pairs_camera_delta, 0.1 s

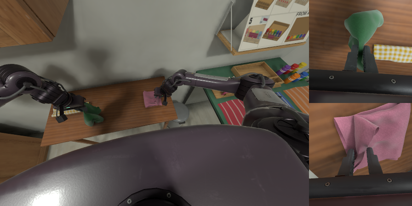R 25 -49 771, -31 23 92, -95 -8 -30, 22. L -390 35 565, -2 35 94, -98 18 -9, 10. Base. Head -12 63. Camera 1457, 0 -45 -89

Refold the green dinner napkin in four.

R: position x=+2 y=+0 z=+1 rotation rx=+0.4 ry=+3.2 rz=-1.6 | L: position x=+0 y=+0 z=+0 grip=-3 | base forward=+0 left=+0 turn_left=+0.0
